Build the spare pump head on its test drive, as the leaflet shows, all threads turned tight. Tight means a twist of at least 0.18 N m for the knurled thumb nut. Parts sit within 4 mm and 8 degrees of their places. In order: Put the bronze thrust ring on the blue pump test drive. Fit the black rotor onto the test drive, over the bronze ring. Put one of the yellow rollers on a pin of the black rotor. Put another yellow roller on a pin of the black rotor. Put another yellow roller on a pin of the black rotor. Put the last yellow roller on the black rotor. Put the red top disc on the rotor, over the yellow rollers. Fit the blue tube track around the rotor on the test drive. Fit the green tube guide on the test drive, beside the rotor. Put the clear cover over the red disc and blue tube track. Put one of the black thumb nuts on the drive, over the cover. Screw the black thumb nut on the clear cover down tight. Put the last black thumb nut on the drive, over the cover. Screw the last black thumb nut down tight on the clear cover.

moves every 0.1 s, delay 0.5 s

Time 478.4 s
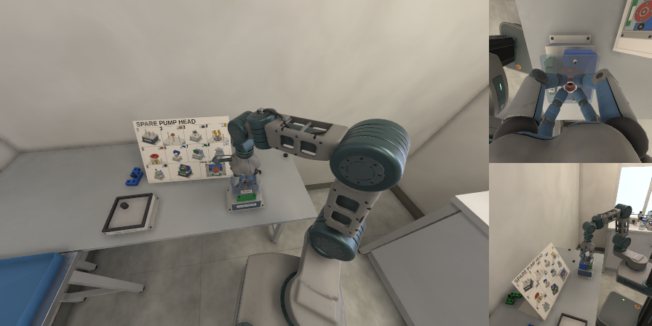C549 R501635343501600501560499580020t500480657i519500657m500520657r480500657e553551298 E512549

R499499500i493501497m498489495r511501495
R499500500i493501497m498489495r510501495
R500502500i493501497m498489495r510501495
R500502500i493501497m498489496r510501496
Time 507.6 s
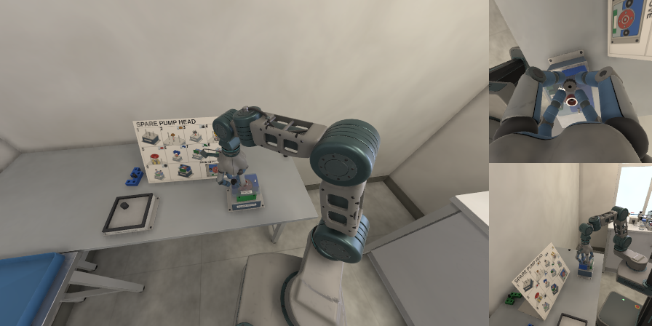C549 R489634344499600499564501577032t500474658i525500657m500525657r474500658e546554302 E512549

R500500500500444500500
R500500500500444500500
R500499500500444500500e501505500
R500499500500444500500
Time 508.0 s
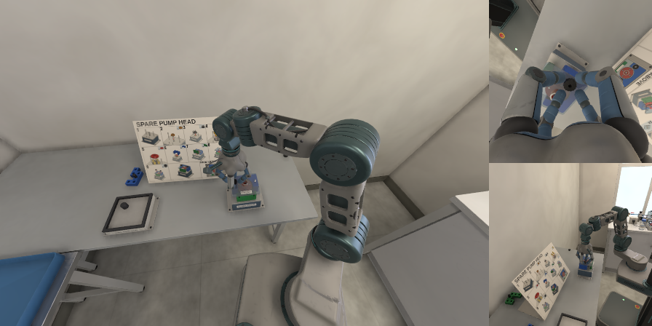C549 R489634344500600499476501597032t500474658i525500657m500525657r474500658e546554302 E512549

R501500499500445500500
R499500500500445500500
R499500500500444500500
R501500500500444500500
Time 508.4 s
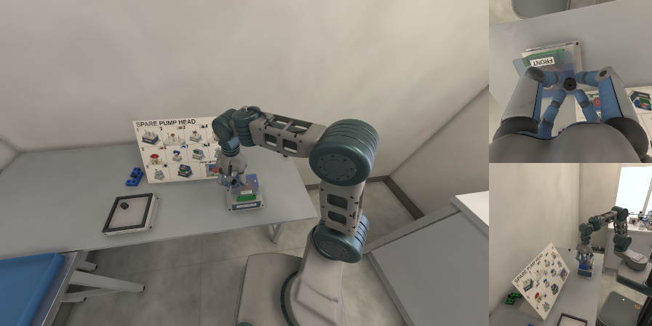C549 R489634344500600499417501556032t500474658i525500657m500525657r474500658e546555302 E512549

R501500500501444500500
R500500500501444500500
R500499499500444500500
R500499500500444500500
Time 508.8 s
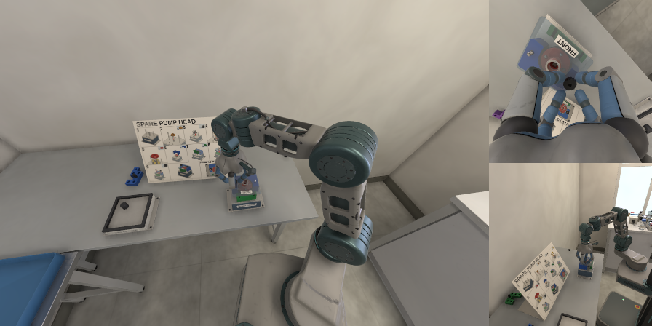C549 R489634344501600499403500476032t500474658i525500657m500525657r474500658e546555302 E512549

R500500500500444500500
R500501500500444500500
R500502500500444500500
R500503500501445500500
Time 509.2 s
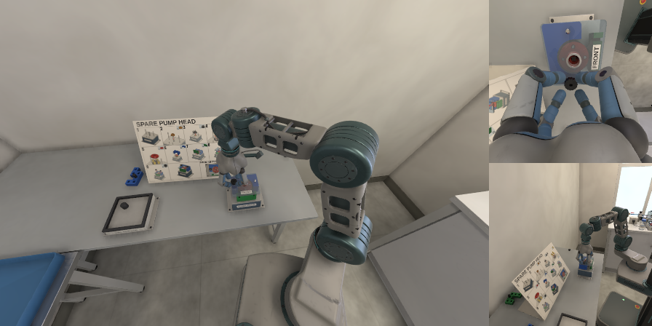C549 R489634344500600500452500412032t500474658i525500657m500525657r474500658e546555302 E512549

R500502500501459500500
R500501500500481500500
hold
hold
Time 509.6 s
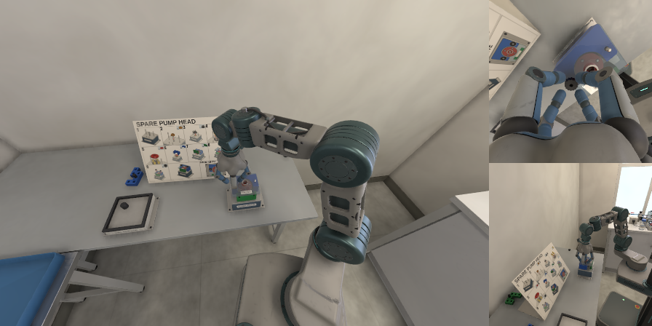C549 R489634344500600500533500406032t500474658i525500657m500525657r474500658e546554302 E512549

Rt500502500m500499500r501500500
Rt500506500i496500500m500495500r505500500
hold
Rt500506500i496500500m500495500r505500500
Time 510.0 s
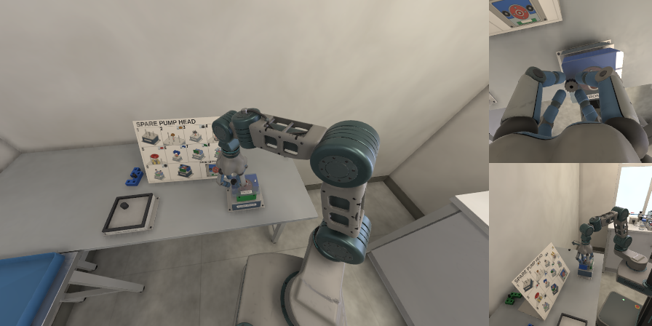C549 R489635344500600501566500425032t500474658i525500657m500525657r474500658e546554302 E512549

Rt500506500i496500500m500500499r505500500
R500500500t500501500i500500501m500501500r505500500
Rr505500500
Rt500506497i492500497m500490497r507500497
Rt500513494i482500491m500481492r515500491
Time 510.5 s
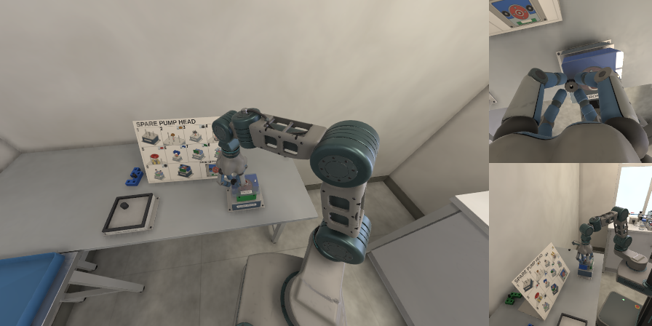C549 R489635344500600501565501424024t500480658i522500657m500522658r478500658e546554302 E512549

Rt500515493i479500489m500479490r518500489
hold
R501500500500514500500i481500490
R501500500500536500500
R501500500500551500500t500514492i480500489m500480489r519500489
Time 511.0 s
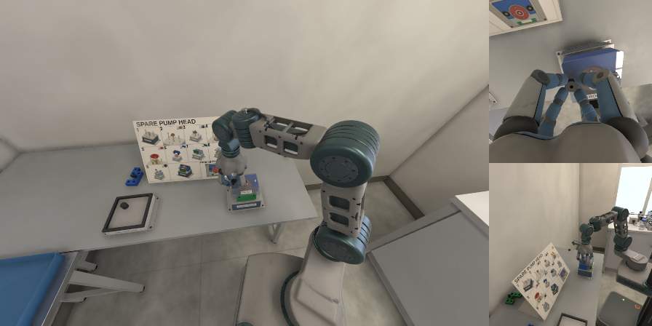C549 R489635344500600501565501424021t500482658i521500658m500521658r481500658e546554302 E512549

R501500500500556500500t500516492i478500488m500477488r521500488e501503500
R501500500500556500500t500517491i475500486m500475486r524500486
R501500500500556501500t500518490i474500485m500474485r525500485
R500500500499556501500
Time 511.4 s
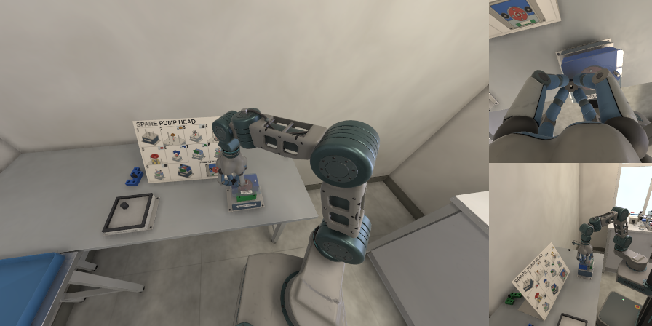C549 R489635344500600501553501415019t500483658i520500657m500520657r482500657e546554302 E512549

R500500499499556500500
R500500499500556500500
R500500499500556500500
R500500499500556500500
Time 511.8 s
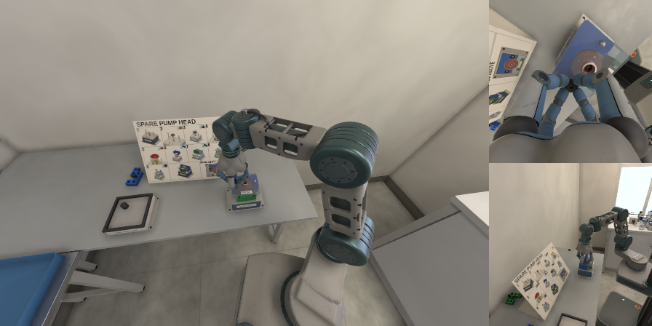C549 R489635344500600501474501403018t500483657i520500657m500520657r482500657e546555302 E512549

R500500499500556500500
R500500499500556500500
R499500499500556500500
R499500500500556500500e501504500
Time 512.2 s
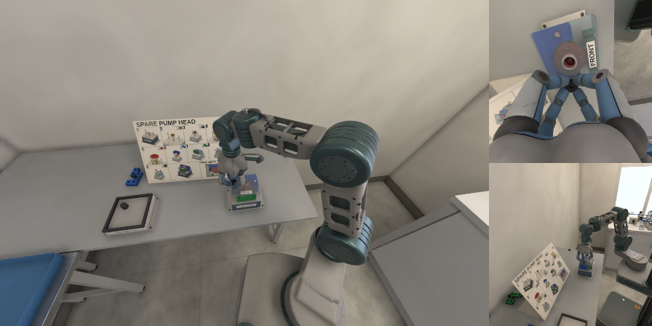C549 R490636344500600500407500464018t500483657i519500657m500520657r482500657e546555302 E512549

R499500500500556500500
R499500500500556501500
R499500500500556501500
R499500500500556500500
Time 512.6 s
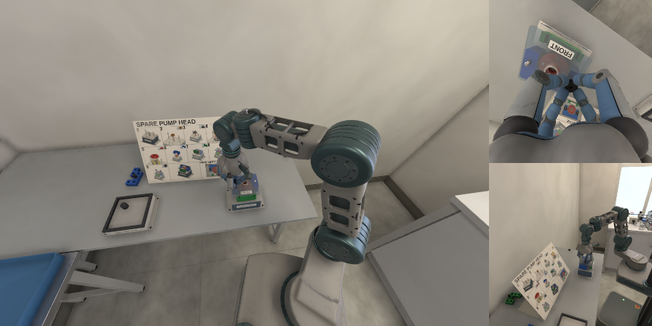C549 R490636344500600500407500536018t500483657i519500657m500520657r482500657e546554302 E512549

R499500500500556500500
R499500500500556500500
R499500500500556500500
R499500501500556500500
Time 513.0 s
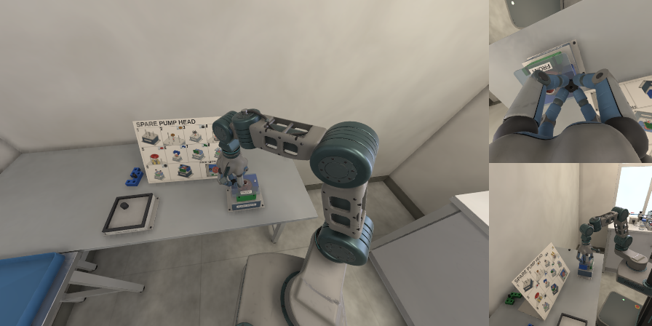C549 R490636344500600500464500593018t500483657i519500657m500520657r482500657e546555302 E512549

R500500501500556500500
R500500501501556500500
R500500501500557500500
R500500501500557500500t500517491i474499484r525499485
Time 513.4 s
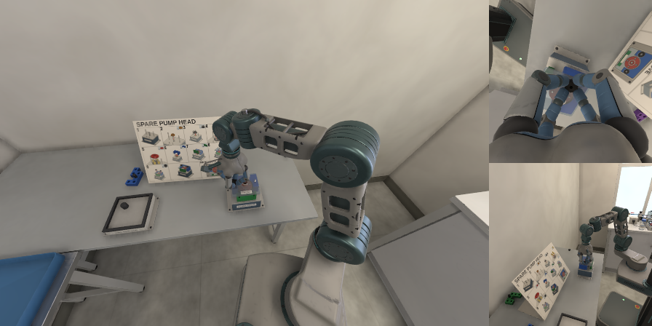C549 R489636344500600500545500589018t500483657i519500657m500520657r482500657e546554302 E512549

R500500501500556500500
R500500500500541500500
R500500500500519500500
hold
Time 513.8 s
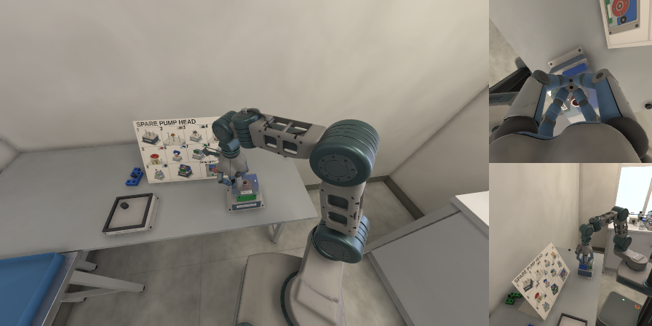C549 R489636344500600500596500527018t500483657i519500657m500520657r482500657e546554302 E512549

Rt500512494i482499490m501481490r517499490
Rt500511495i482499491m501482491r516499491
Rt500506498i491499496m500491496r508499496
Rt500500499i500500499m500501500r501500500
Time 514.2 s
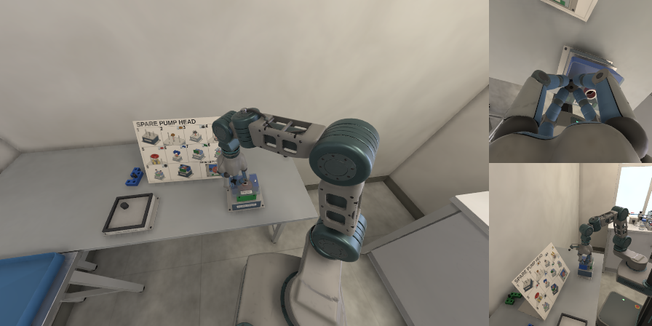C549 R489636344500600500591500459018t500483657i519500657m500520657r482500657e545554302 E512549

Rt500498500i502500500m500502500r498500500
Rt500496500i504500500m500504500r496500500
Rt500493500i505500500m500505500r494500500
Rt500493500i505500500m500505500r494500500
Rt500496500i502500500m500501500r496500500
hold
R501499500500486500500
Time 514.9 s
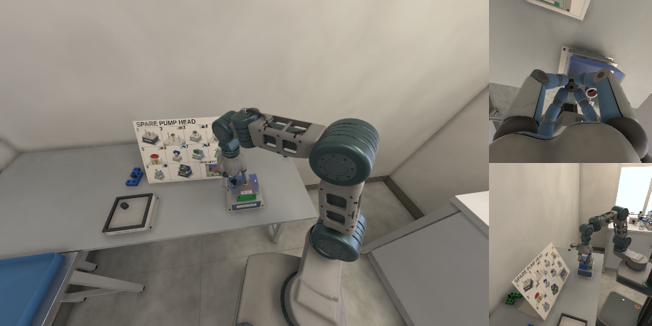C549 R489636344500600500591500459024t500480658i522500657m500523658r480500657e545554302 E512549

R501497500500463500500e503502499
R500496500500449500500
R501497500500445501500
R500499500500444501500
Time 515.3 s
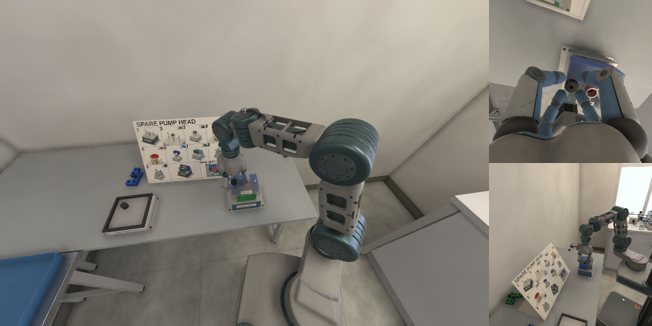C549 R489636344500600500591500459033t500474658i526500657m500526658r474500657e545554302 E512549

R500499500500444500500
R500499500500444500500
R500500501500444500500
R501500501500444500500
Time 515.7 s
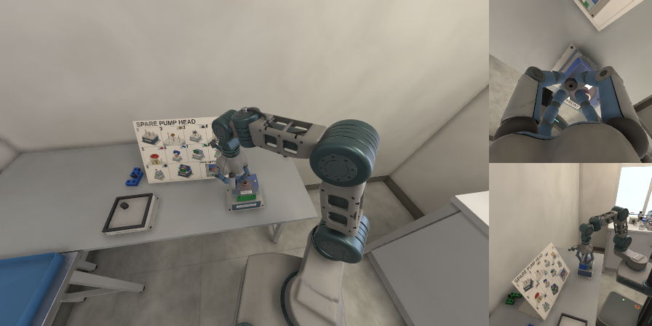C549 R489634344500600500594500534032t500474658i526500657m500525658r474500657e546554302 E512549

R500500500500444500500
R500500500500444500500
R500500500500444500500
R500500500500444500500e501504500
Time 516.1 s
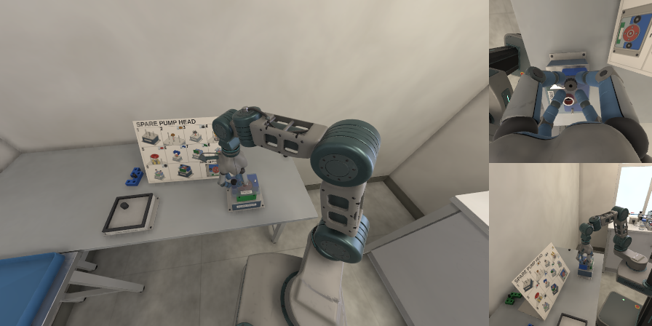C549 R489634344500600500547500588032t500474658i526500657m500525658r474500657e546554302 E512549

R500500499500444500500
R501500499500444500500
R500500500500444500500
R500500500500444500500
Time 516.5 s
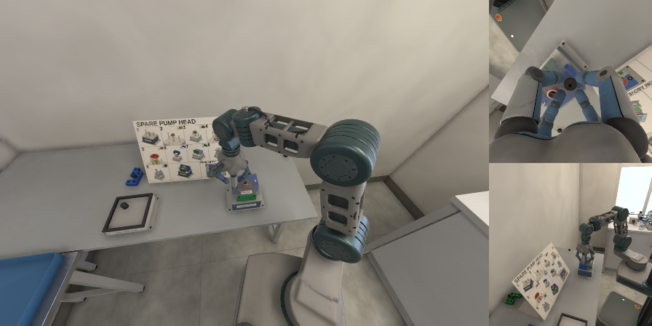C549 R489634344500600500457500590032t500474658i526500657m500525658r474500657e546554302 E512549

R500500500500444500500
R500500500500444500500
R500500500500444500500
R500500500501444500500
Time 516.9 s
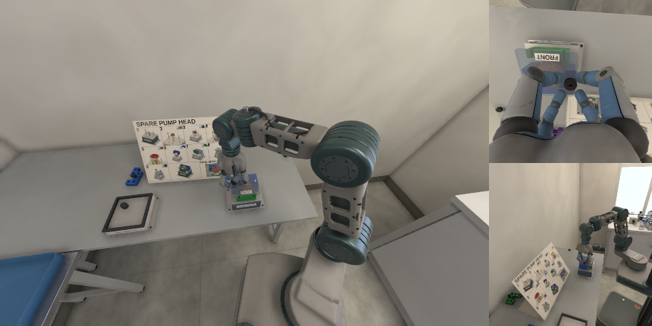C549 R489634344500600500407500538032t500474658i526500657m500525658r474500657e546555302 E512549

R500500500501444500500
R500500500500444500500
R500500500500444500500
R500500500500444500500
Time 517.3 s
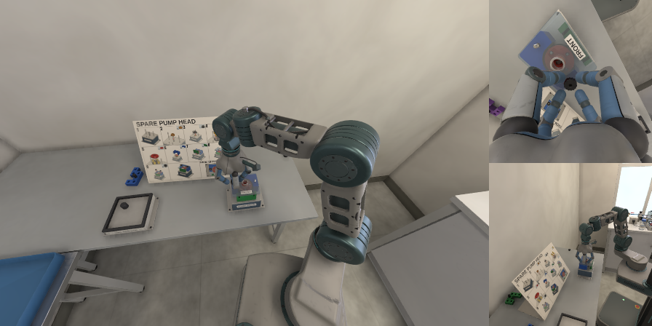C549 R489634344500600499410500457032t500474658i526500657m500525658r474500657e546555302 E512549

R500501499501444500500
R500502500501445500500
R500503500500445500500
R500503500500458500500
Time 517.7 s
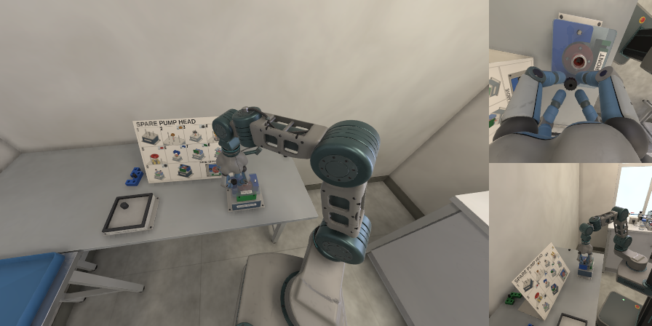C549 R489634344500600500472500404032t500474658i526500657m500525658r474500657e546554302 E512549

R500502500500481500500
R500500500500496500500
hold
Rt500501500i499500500m500499500r501500500
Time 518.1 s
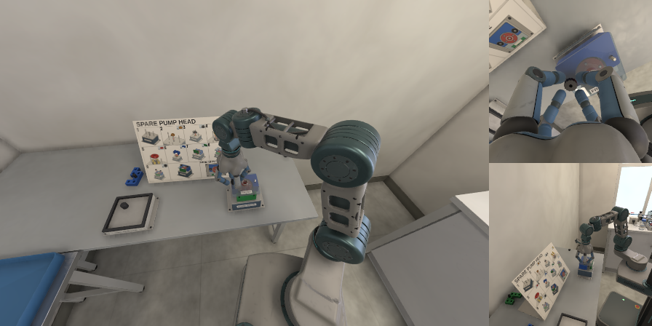C549 R489635344500600500552500414032t500474658i526500657m500525658r474500657e546554302 E512549

Rt500505500i496500500m500495500r505500500
Rt500505500
Rt500505500i495500500m500495500
Rt500505500i495500500m500499500r505500500
Rt500501500i495500500r505500500
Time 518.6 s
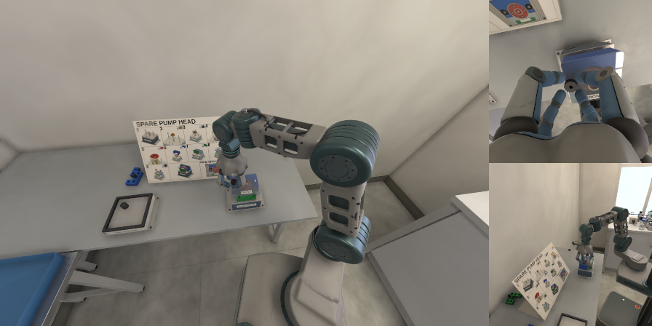C549 R489635344500600500566500425032t500474658i526500657m500525658r474500657e546554302 E512549

Rt500502499i499500499m500497499r501500499
Rt500508496i489500495m500486494r511500495
Rt500515492i479500488m500477488r520500488
Rt500518490i473500484m500472483r526500484
Rr525500485
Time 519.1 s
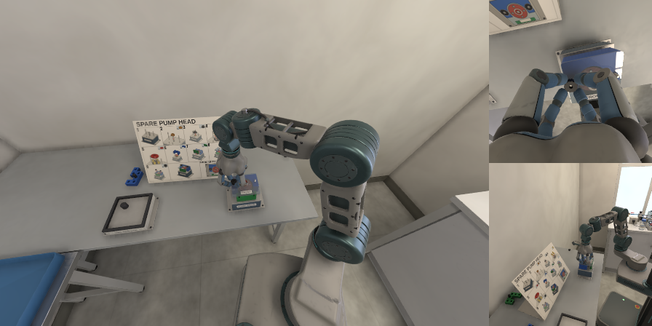C549 R489635344500600500565500424024t500480658i521500658m500522658r480500658e546554302 E512549

R501499500500514500500i475500485m500473484e503503499
R500499500500537500500m500474485
R500499500500551500500
R500499500500555500500
R500499499501556500500
